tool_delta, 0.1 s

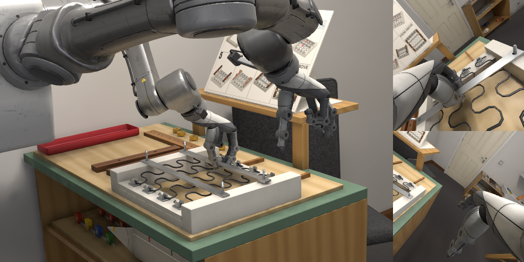R 186 357 1217, 0 100 0, 82 0 57, 104, tips 9 -10 133, 26 112 135, 7 113 135, -11 43 72. L 36 511 1554, -1 100 2, -82 0 -58, 15, tips 16 -36 134, 26 -67 135, 7 -67 136, -11 -46 60. Base. Camera 592, -1 26 96, 100 5 0

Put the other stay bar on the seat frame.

R500500500t500500500r500500501 L501500500500500500485t500487496i499506499m500507497r500501501 B500500500
